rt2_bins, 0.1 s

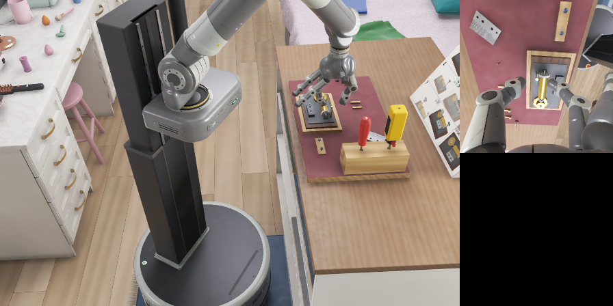R 399 349 131, 0 0 -100, -85 -53 0, 42, tips 0 -33 180, 30 124 157, 0 32 182, -30 124 157. Base. Camera 776 -868 1066, -41 61 -68, 86 51 -6

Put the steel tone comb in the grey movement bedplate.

0 128 128 128 128 128 128 8 128 118 125 128 128 128 128 137 126 128 128 128 128 128 128
